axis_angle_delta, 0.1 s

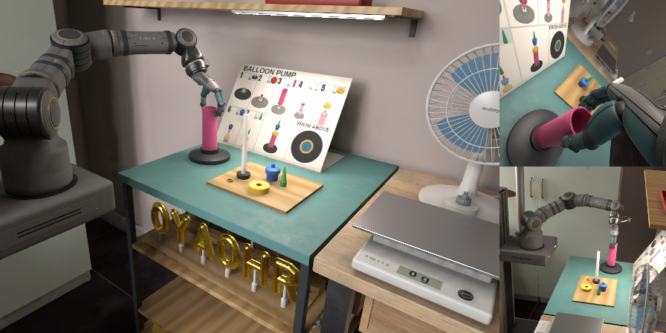R 553 -63 1034, 0 1 -100, -8 -100 -1, 49, tips 12 7 105, 17 68 105, 3 68 105. Base. Camera -267 -778 1300, 76 53 -38, 58 -81 5

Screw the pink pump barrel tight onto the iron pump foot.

position: -0.2 0.0 -0.1; rotation: -0.01 0.01 1.00 28.5; gripper: 5.4; thumb: -0.1 -0.2 0.0; index: 0.0 0.4 0.0; middle: 0.0 0.4 0.0
base: 0.0 0.0 0.0
